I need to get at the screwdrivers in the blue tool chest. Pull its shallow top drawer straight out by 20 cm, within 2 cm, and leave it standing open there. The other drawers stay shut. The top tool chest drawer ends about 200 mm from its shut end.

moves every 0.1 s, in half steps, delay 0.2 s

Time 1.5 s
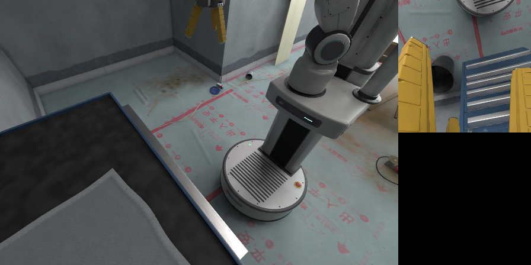C548 R507569416500600500561500421101e571490409

hold
R500502500
R500506500e500506500
R500514500e500514500
R499520498e500522500
R499526498e500528500
R499532498e500534500
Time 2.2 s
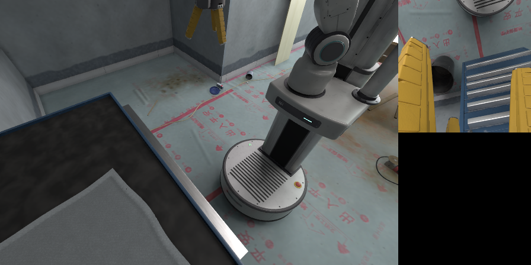C548 R507570417500600500561500421101e571491409

R498538501e500540500
R498544501e500542500
R500550500e498542501
R500552500e497542499
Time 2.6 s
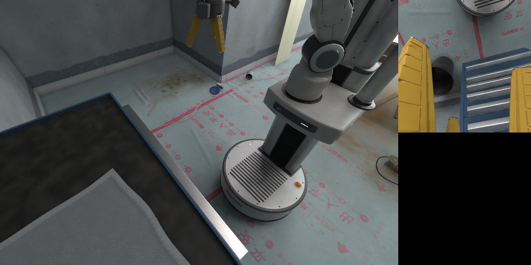C548 R507577416500600500561500421101e571498409

R499548498e498542501
R499542498e500542500
R499540498e500542500
R500540500e500542500
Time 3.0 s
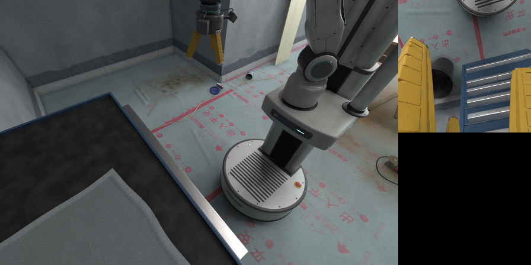C548 R507587417500600500561500421101e570507409

R498542501e500542500
R498542501e500542500
R500540500e500542500
R500542500e500542500
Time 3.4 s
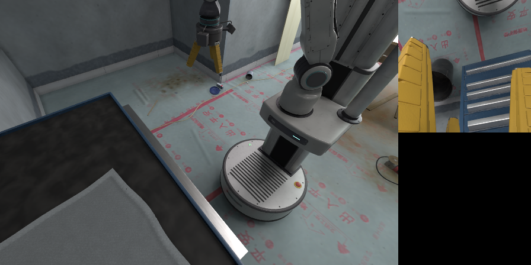C548 R507597417500600500561500421101e570517409

R499540498e500542500
R499544498e500542500
R499542498e500542500
R500540500e500542500
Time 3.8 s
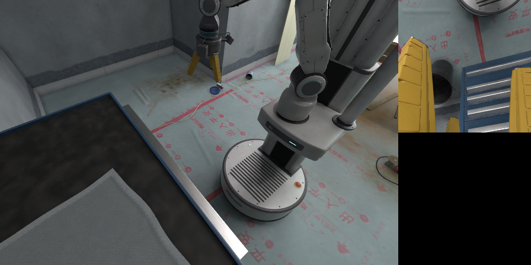C548 R507606417500600500561500421101e570526409

R500542500e500542500
R500542500e500542500
R500542500e500542500
R498544501e500542500
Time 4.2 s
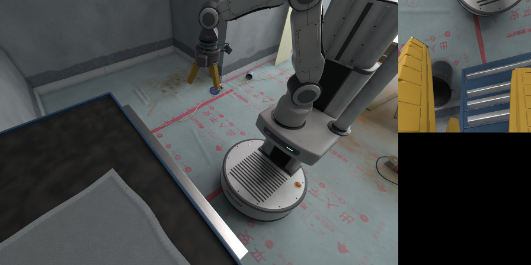C548 R507615416500600500561500421101e570535409

R498544501e498542501
R499540498e500542500
R499538498e502542499
R499542498e500542500
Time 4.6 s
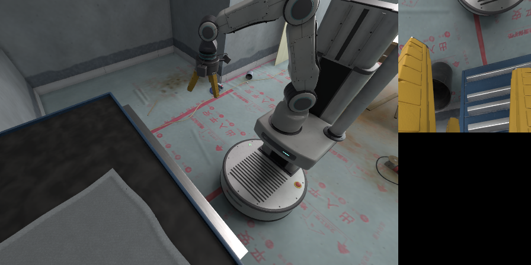C548 R507625417500600500561500421101e570544409

R500542500e500542500
R500544500e500542500
R500544500e500542500
R500540500e500542500
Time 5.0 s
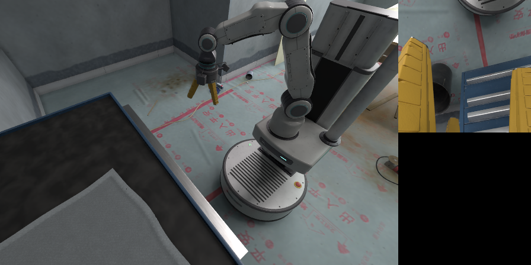C548 R507633416500600500561500421101e570553409

R500540500e500542500
R498540501e500542500
R499544498e498542501
R499542498e500542500
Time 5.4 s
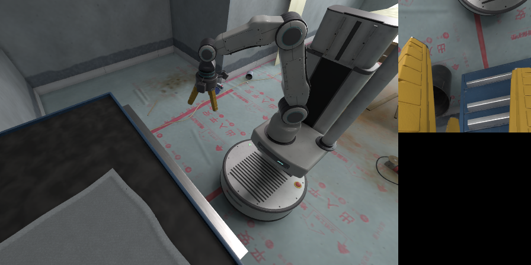C548 R507642417500600500561500421101e570562409

R500542500e500542500
R500542500e500542500
R500542500e500542500
R499540498e500542500
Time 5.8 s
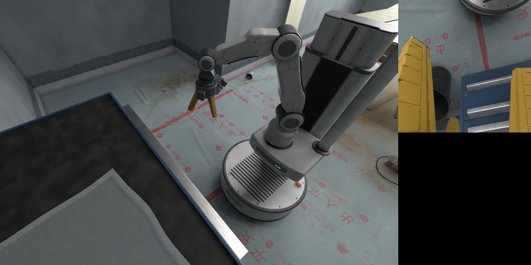C548 R507651417500600500561500421101e570571409

R500540500e500542500
R500540500e500542500
R500538500e500542500
R497532499e502542499
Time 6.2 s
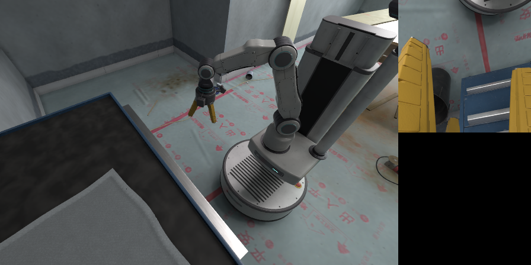C548 R507660416500600500561500421101e570580409

R497524499e502532499
R500518500e500520500
R500512500e500510500
hold
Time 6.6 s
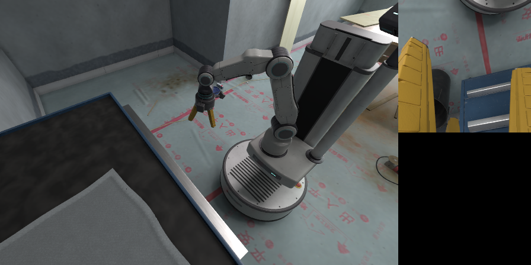C548 R507667416500600500561500421101e571589409

hold
hold
R499494487501502506497
R499484470501504513495
R499472450499506523500
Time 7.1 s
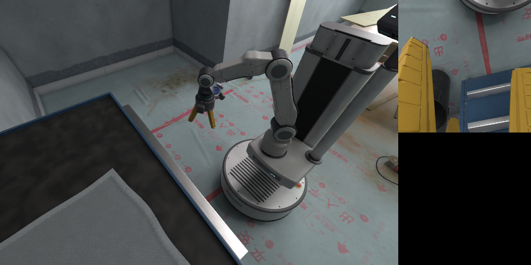C548 R507669417500600500561500421101e571590409

R496462433499508531500
R494456425495510535496
R495458422492510534495
R495458422488508532500
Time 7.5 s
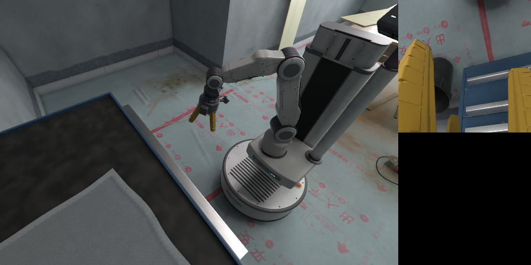C548 R507663407484599500557510418096e581586405

R495458422484506532500
R495460422481506531500
R495460422478506531496
R495460422477506529500
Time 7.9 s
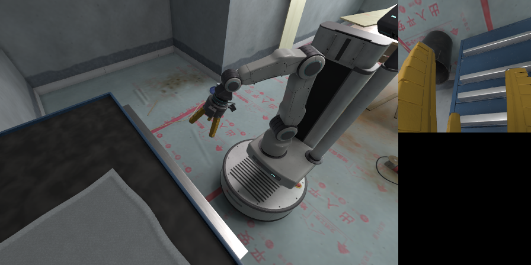C548 R506654392460591494548516414091e594584404

R496460424474504526500
R495462427473504525500
R495462427472502523496
R496464429471502521500
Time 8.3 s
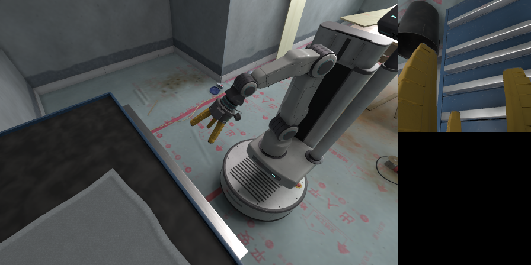C548 R505646378443580484542512410088e603583405

R495464431469500522500
R495464431468500521500
R495466431469500518497
R495466434468498516500
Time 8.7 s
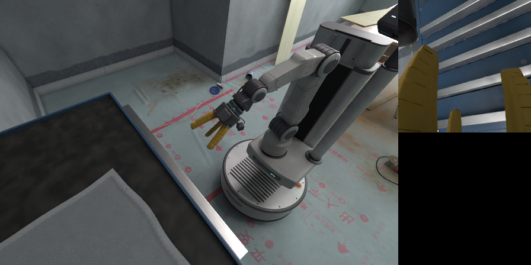C548 R503637362428562469538498408084e606583406

R493468435468498516500
R492468438465498515500
R492468438465496515496
R492468438467496514500
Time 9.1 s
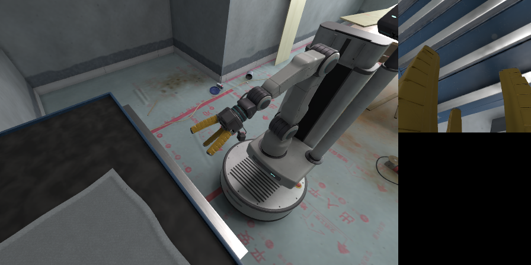C548 R502629348421543456540481410082e605583406

R490468439466494513500
R489468440466494513500
R487472441467494514497
R484478447469494515500
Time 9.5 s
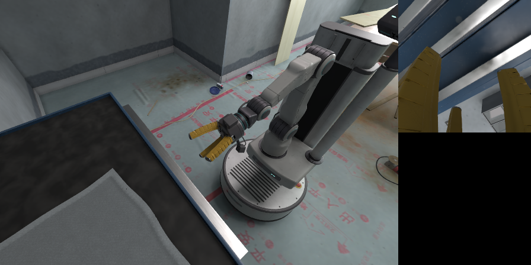C548 R500622335419522446545464418079e600583403

R484482456475494512500
R485488469483496510500
R489494481491498508500
R492498491
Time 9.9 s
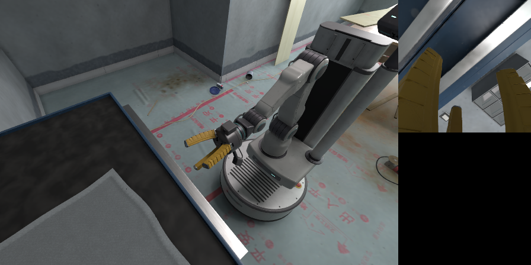C548 R497617324420502440552451430076e592584397

R496498498498500501500
hold
hold
hold
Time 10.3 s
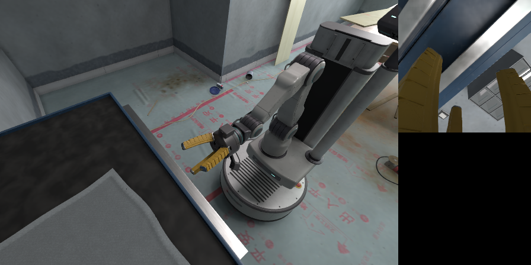C548 R495616322421496439554450432076e589585394

hold
hold
R498502501
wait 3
R484500488498500501493
R468502477498500504487
R457504469496500505500
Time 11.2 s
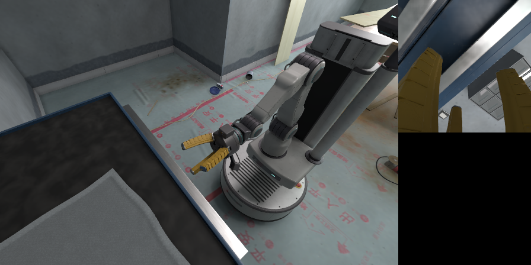C548 R495616322421496439554450433076e589585394

R457502469496500505483
R465500474496500505500
R474500483498500504460
R485500490499500503460
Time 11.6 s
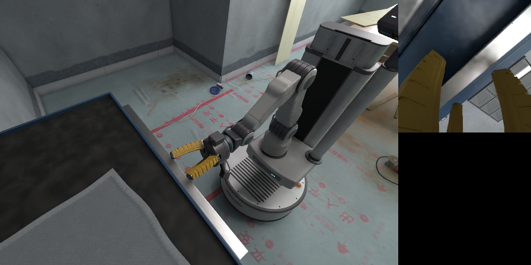C548 R486616315421492439556450434064e581588388

R493500495498500501460
R496498498498500501460
R498500501500500500461
hold
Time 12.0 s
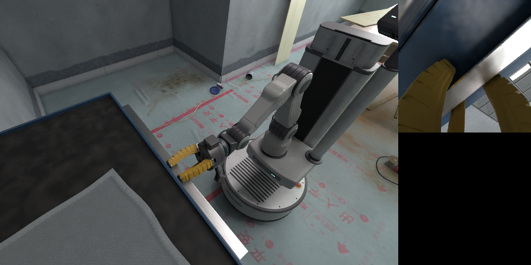C548 R483616313421490439557450434035e577590385

R499504503
hold
hold
R507506508
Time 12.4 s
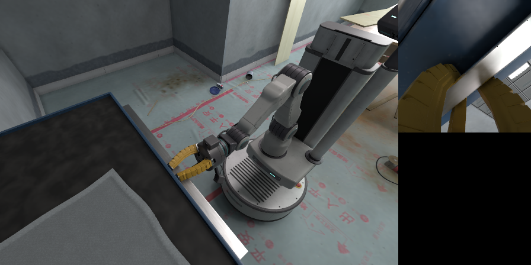C548 R483616312421488439557450435021e577590385

R511508512
R519508517
R527508524
R540508535
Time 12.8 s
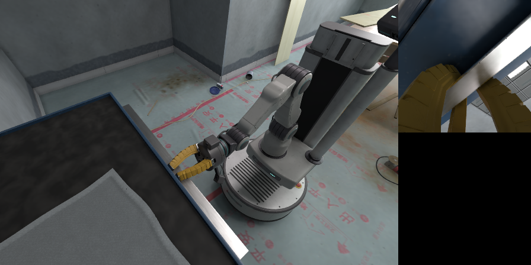C548 R483616313421488439558450435019e577590385

R552508542
R559508547507500492500
R560508549509500488500
R568508555512500484500
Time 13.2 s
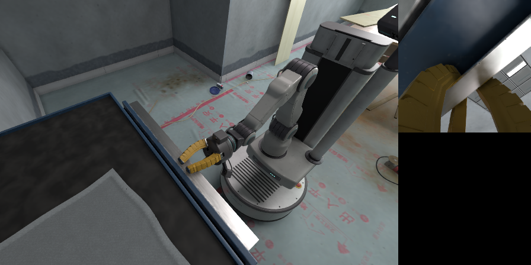C548 R491616319421488439558450435018e582588389

R574508561513500483500
R577508562513500483500
R573508560512500484500
R564508551512500484500
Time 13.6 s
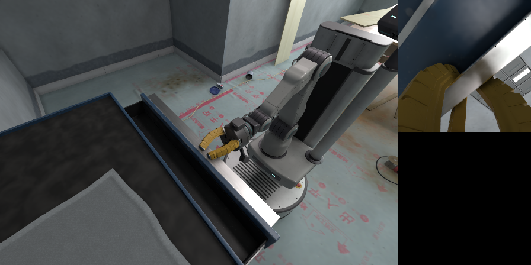C548 R506616330421497439554450432020e597584400

R553508544511500487500
R538508531509500488500
R526508522507500489500
R515508514508500491500
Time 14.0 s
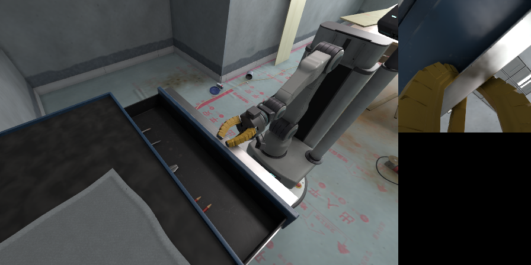C548 R519616340421504439551450430022e613584413

R508508509
R502508503507500492500
hold
hold
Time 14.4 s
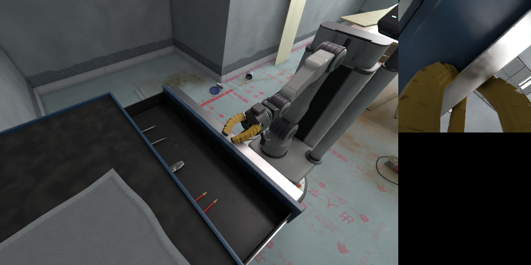C548 R523616343421505439551450430022e619586417

R498500501500500500500
hold
hold
hold
R498500501500500500500
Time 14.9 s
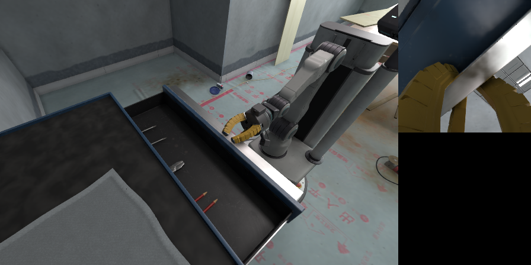C548 R523616343421503439552450431022e618586417

hold
hold
hold
R497502499504500495540
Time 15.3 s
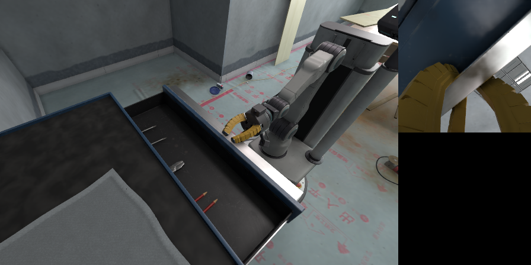C548 R523616343421500439553450431021e618585416

R497504499509500488540
R497508499512500484540
R497508499511500487540
R498508501507500492540
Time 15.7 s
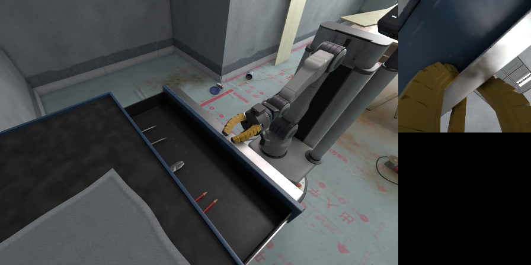C548 R523616343421504439551450430022e618586417

R496502500502500496537
hold
hold
R497498499
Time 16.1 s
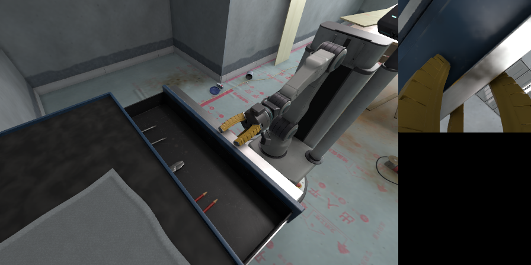C548 R523617343421510439549450428060e619586417

hold
hold
R501498502504500495500
R506496506507500489500
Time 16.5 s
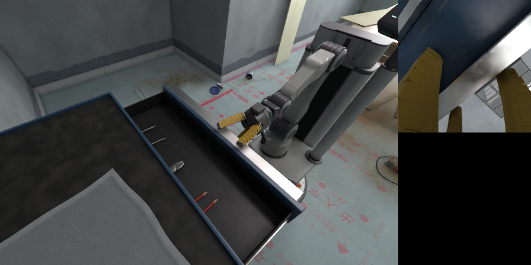C548 R523617343421510439549450428076e619586417

R514490513514500480500
R522484518520500475500
R526478522523500471500
R529474523523500471500
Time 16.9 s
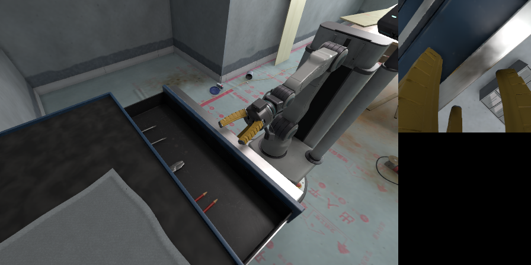C548 R525615345423523441544451424076e622587420

R531468526523500471500
R531468526521500472500
R524476521518500478500
R514486513511500487500
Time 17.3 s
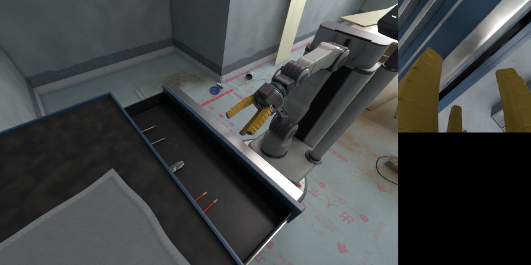C548 R532608350430547446534456417076e626589423

R506494506505500493500
hold
hold
hold
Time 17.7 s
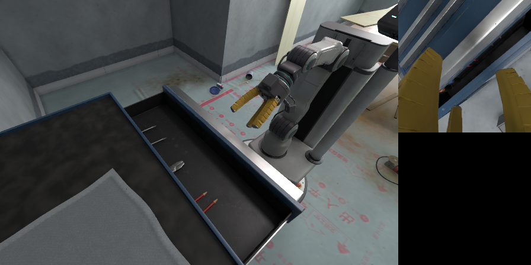C548 R535605353435556450530459414076e626588422

hold
hold
R496502500
hold
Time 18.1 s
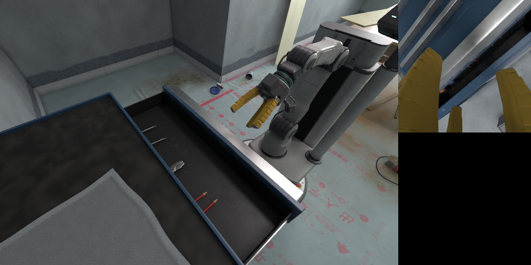C548 R535605353435556450530459414076e625588422

hold
R497500499
hold
hold
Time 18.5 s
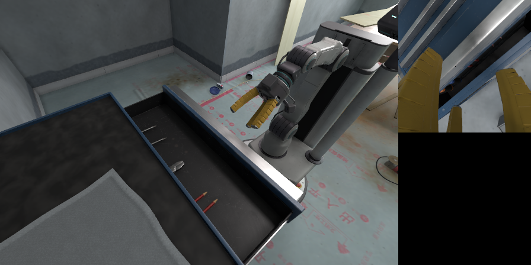C548 R535605353434556450530459414076e625588422

done
